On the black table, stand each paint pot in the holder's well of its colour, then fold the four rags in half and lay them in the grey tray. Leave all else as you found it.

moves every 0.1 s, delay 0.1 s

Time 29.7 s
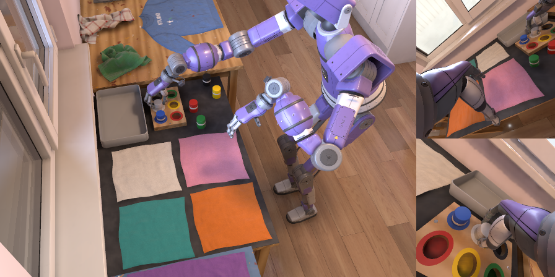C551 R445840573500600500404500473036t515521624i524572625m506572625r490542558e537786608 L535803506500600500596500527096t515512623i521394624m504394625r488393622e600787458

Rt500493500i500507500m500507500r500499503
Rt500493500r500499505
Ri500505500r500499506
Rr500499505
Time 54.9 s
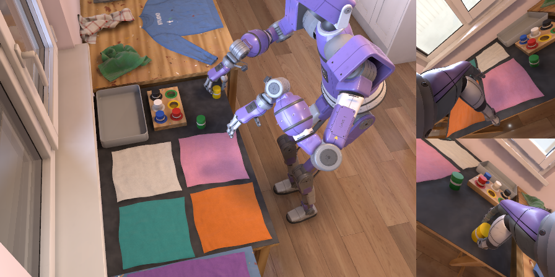C551 R511841596500600500404500473039t515521624i524574625m506574625r490540566e587804655 L535803506500600500596500527096t515512623i521394624m504394625r488393622e600787458

Rt500503500i500497500m500497500
Rt500501500
Rt500501500i500499500m500499500
Rt500506499i500497499m500497499r500500499
Rt500507499i500496499m500496499r500500497
Rt500507499m500496499
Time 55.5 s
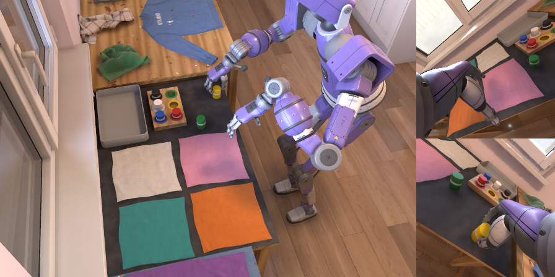C551 R511841596500600500404500473033t515523624i524571625m506571625r490540565e587804655 L535803506500600500596500527096t515512623i521394624m504394625r488393622e600787458

Rr500500497
Rr500500497
hold
Rr500500497
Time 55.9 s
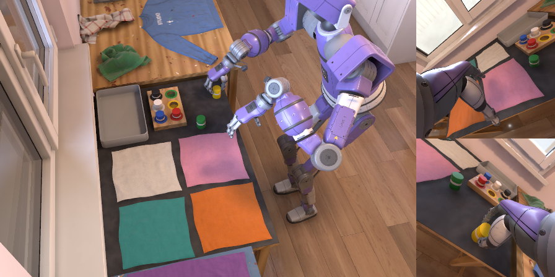C551 R511841596500600500404500473033t515523624i524570625m506571625r490540562e587804655 L535803506500600500596500527096t515512623i521394624m504394625r488393622e600787458

R500498500
R500495500
R500489500t501507499r500501499
R500482500
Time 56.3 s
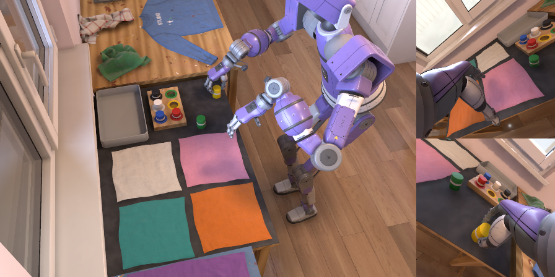C551 R511839596500600500404500473033t515523624i524570625m506571625r490540559e587803655 L535803506500600500596500527096t515512623i521394624m504394625r488393622e600787458

R498475499
R494468498r500502499
R485471494
R474482489
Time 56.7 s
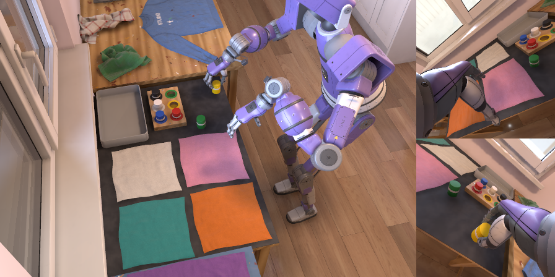C551 R509829595500600500404500473032t515523624i524570625m506571625r490542557e580802655 L535803506500600500596500527096t515512623i521394624m504394625r488393622e600787458

R465492486
R463497485
R462499485
R462500485
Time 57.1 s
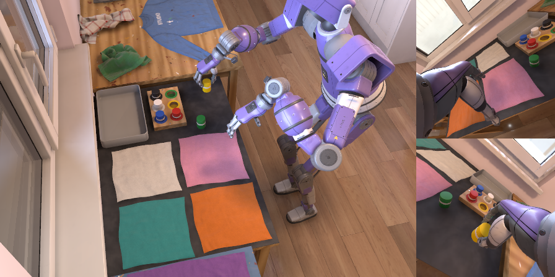C551 R497825591500600500404500473032t515523624i524570625m506571625r490543557e570802648 L534803506500600500596500528096t515512623i521394624m504394625r488393622e600787458

R462500485
R462500484
R462499484
R462499485
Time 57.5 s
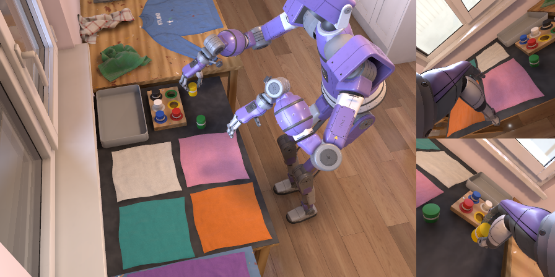C551 R481826584501600500404501473032t515523624i524570625m506571625r490543557e559801638 L535803506500600500596500528096t515512623i521394624m504394625r488393622e600787458

R464501486
R464504486
R471510489
R483516494
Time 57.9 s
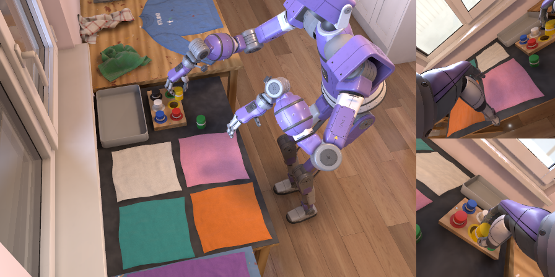C551 R465826578501600500404501473032t515523624i524571625m506571625r490543557e547796625 L535803506500600500596500528096t515512623i521394624m504394625r488393622e600787458

R493519498
R499514500
R501508500
hold
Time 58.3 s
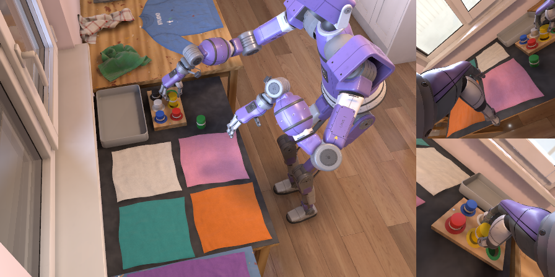C551 R461832577500600500404500473032t515523624i524571625m506571625r490543557e547797623 L535803506500600500596500527096t515512623i521394624m504394625r488393622e600787458

R500501500
R500500500
hold
R500501500
hold
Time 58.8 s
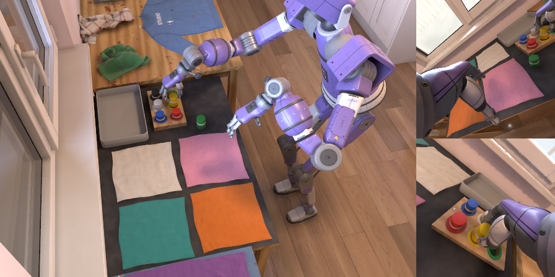C551 R462833577500600500404500473032t515523624i524571625m506571625r490543557e547797623 L535803506500600500596500527096t515512623i521394624m504394625r488393622e600787458

R500503501
R500504501
R500505501
R500505500
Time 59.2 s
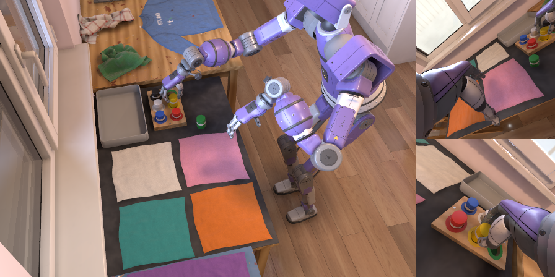C551 R462835577500600500404500473032t515523624i524571625m506571625r490543557e548797623 L535803506500600500596500527096t515512623i521394624m504394625r488393622e600787458

R501505500
R501505500
R500505500
R500506500
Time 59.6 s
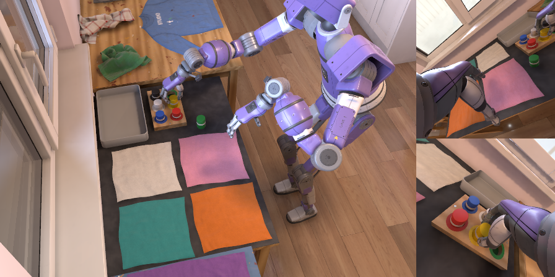C551 R462837577500600500404500473032t515523624i524570625m506571625r490543557e548798623 L535803506500600500596500527096t515512623i521394624m504394625r488393622e600787458

R500506500
R500505500
R500504500
R500504500
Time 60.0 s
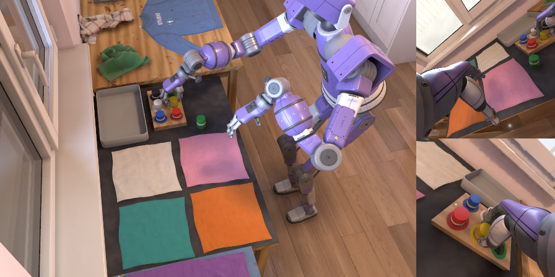C551 R462839577500600500404500473032t515523624i524571625m506571625r490543557e549798623 L535803506500600500596500527096t515512623i521394624m504394625r488393622e600787458

hold
R500500500
hold
Rt499506499i499497500
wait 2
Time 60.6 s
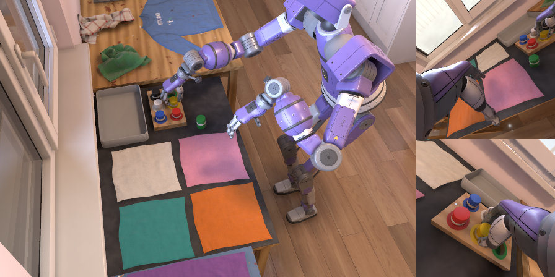C551 R462839577500600500404500473032t515523624i524571625m506571625r490543557e549798623 L535803506500600500596500527096t515512623i521394624m504394625r488393622e600787458

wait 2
Rt500502500i500499500m500499500
Rt500499500i500501500m500501500
Rt500499500
Rt500498500i500502500m500502500
Rt500498500i500503500m500503500
Rt500495500i500505500m500505500
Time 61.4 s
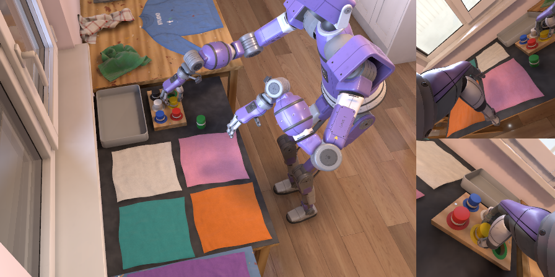C551 R462839577500600500404500473037t515521625i524573626m506573625r490543557e549799623 L535803506500600500596500527096t515512623i521394624m504394625r488393622e600787458

Rt500492500i500507500m500507500r500498504
Rt500494500r500499505
Rr500499505
Rr500499505
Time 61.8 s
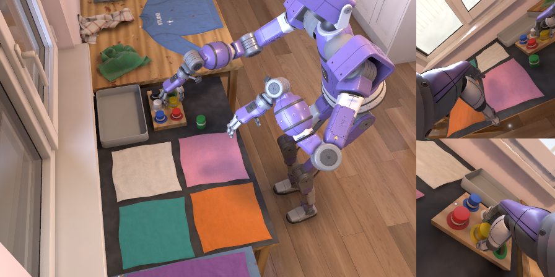C551 R462839577500600500404500473051t515514625i524580625m506579625r490541562e549799623 L535803506500600500596500527096t515512623i521394624m504394625r488393622e600787458

hold
Rm500501500
Rr500500501
Rm501502500
R500498500
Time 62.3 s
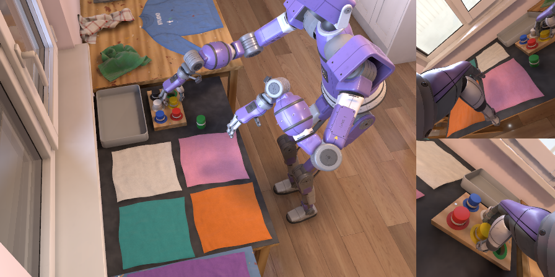C551 R462839577500600500404500473051t515514625i524580625m506580625r490540565e549799623 L535803506500600500596500527096t515512623i521394624m504394625r488393622e600787458

R500494500
R500487500
R500481500m499500500
R502474498
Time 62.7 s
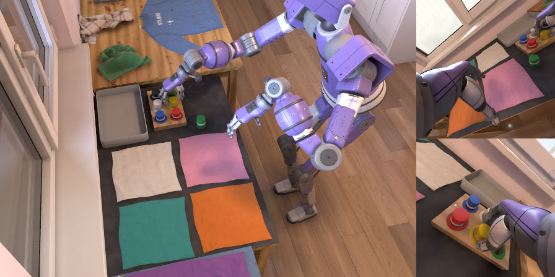C551 R462836577500600500404500473052t515513625i524580625m507581625r490540566e548798623 L535803506500600500596500527096t515512623i521394624m504394625r488393622e600787458

R505469495m500499500
R513475488m500499500
R522486481
R528496476
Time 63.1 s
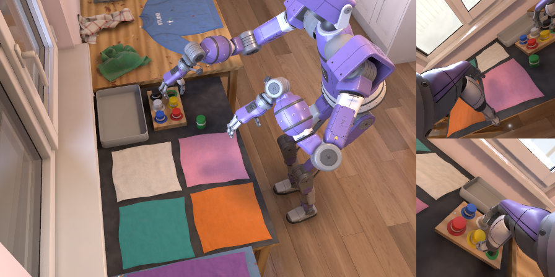C551 R464826575499600500404499473052t515513625i524580625m506581625r490540566e547797623 L535803506500600500596500527096t515512623i521394624m504394625r488393622e600787458

R529498475
R529500475
R529500475
R529500474
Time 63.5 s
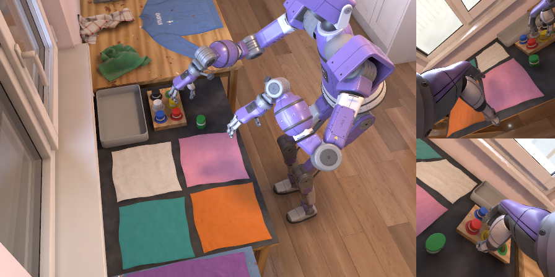C551 R477825563500600500404500473052t515513625i524580625m506580625r490540566e552802620 L535803506500600500596500527096t515512623i521394624m504394625r488393622e600787458

R529500475
R528504476
R527510477
R518519484
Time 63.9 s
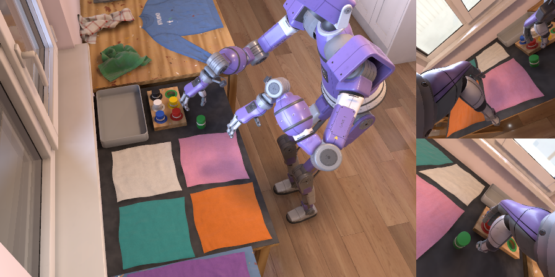C551 R489825553500600500404500473052t515513625i524580625m506580625r490540566e556806615 L535803506500600500596500527096t515512623i521394624m504394625r488393622e600787458

R510529491
R503531498
R501528500e507504504
R500519500
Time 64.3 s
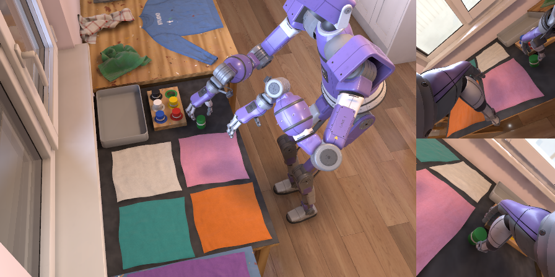C551 R493836550500600500404500473052t515513625i524580625m506580625r490540566e561809615 L535803506500600500596500527096t515512623i521394624m504394625r488393622e600787458

R500512501
R500506500
hold
hold
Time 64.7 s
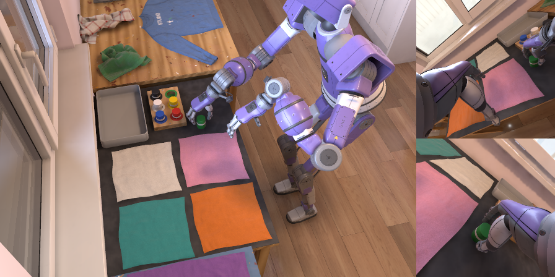C551 R493841550500600500404500473052t515513625i524580625m506580625r490540566e561809615 L535803506500600500596500527096t515512623i521394624m504394625r488393622e600787458

hold
Rt500505500i500495500m500495500
Rt500510500m500490500
Rt500505500i500495500m500495500
Rt500504500i500495500m500495500
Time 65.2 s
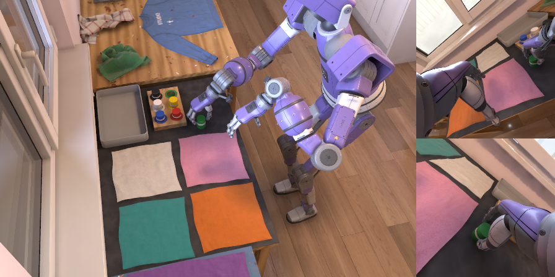C551 R493841550500600500404500473038t515520625i524575626m506573625r490540566e561809615 L535803506500600500596500527096t515512623i521394624m504394625r488393622e600787458

Rt500500499i500499500m500499500
Rt501505499i500498499m500497499r500500499
Rt500503500i500497500m500498500r500500501
Rt500503500i500497500m500498500r500500499
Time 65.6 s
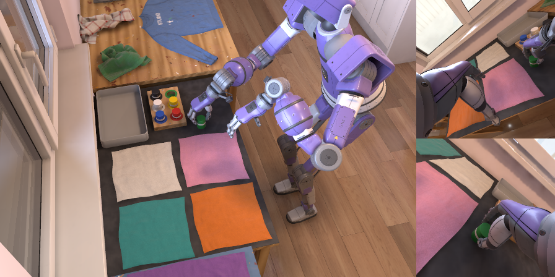C551 R493841550500600500404500473035t515522624i524572625m506571625r490540565e561809615 L535803506500600500596500527096t515512623i521394624m504394625r488393622e600787458

Rt500505499i500497500m500497499r500500497
Rt500507499i500497500m500496499
Ri500497499r500500497
Rm500496499r500500497
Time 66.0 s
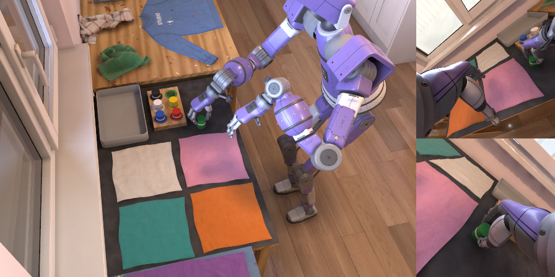C551 R493841550500600500404500473033t515523624i524570625m506570625r490540562e561809615 L535803506500600500596500527096t515512623i521394624m504394625r488393622e600787458

hold
Ri499497500r500501497
Rt501507499
R500499500r500501498
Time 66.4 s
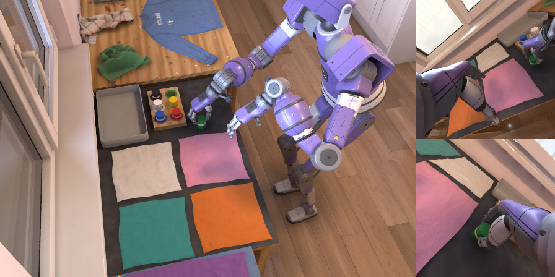C551 R493841550500600500404500473033t515523624i524570625m506570625r490541559e561809615 L535803506500600500596500527096t515512623i521394624m504394625r488393622e600787458

R500496500
R500491500t500506499r500501499
R500484500t500505499m500497499
R500476500t500504499i500498499r500500501
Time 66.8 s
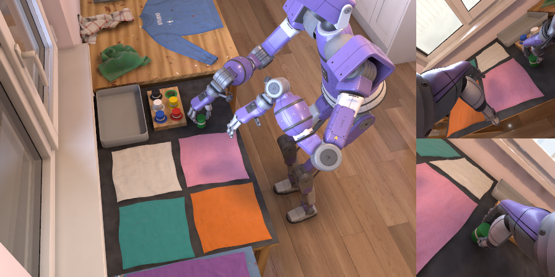C551 R493837550500600500404500473033t515523624i523570626m506570625r490542558e560809615 L535803506500600500596500527096t515512623i521394624m504394625r488393622e600787458

R500468500
R498465502t500505499r500499502
R493465507t500507499i500497500
R488471515r500500499
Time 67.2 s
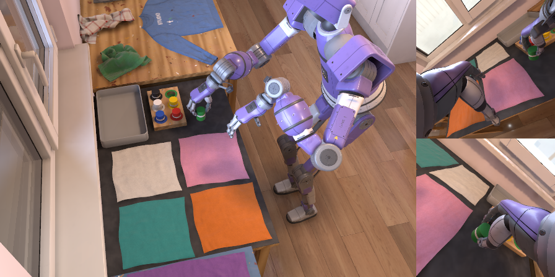C551 R492826550500600500404500473033t515522624i524570625m506570625r490542559e557807614 L535803506500600500596500527096t515512623i521394624m504394625r488393622e600787458

R481482523
R477493529t500507499m500496499
R475500531r500501499
R475500532
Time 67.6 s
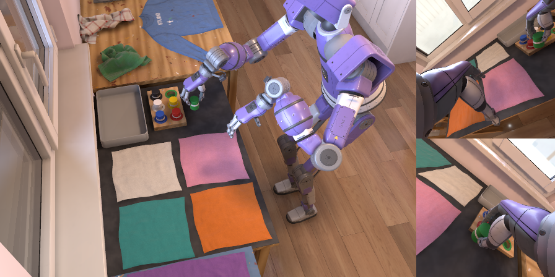C551 R484819560500600500404500473033t515523624i524570626m506570625r490542558e553803618 L535803506500600500596500527096t515512623i521394624m504394625r488393622e600787458

R475500531t500505499m500497499
R475500531r500499501
R475500531t500504499i499498499r500499502
R476500531
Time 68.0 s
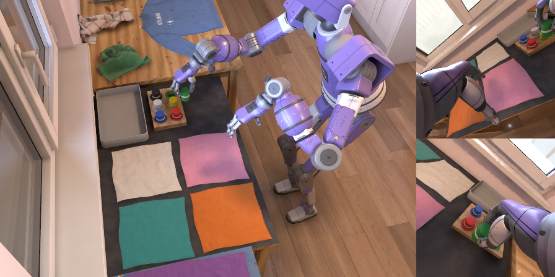C551 R473820575500600500404500473033t515522624i524570625m506570625r490542558e550799626 L535803506500600500596500527096t515512623i521394624m504394625r488393622e600787458

R475500531t500506499
R475500531t500508499i500497500
R475501531r500500499
R478506528
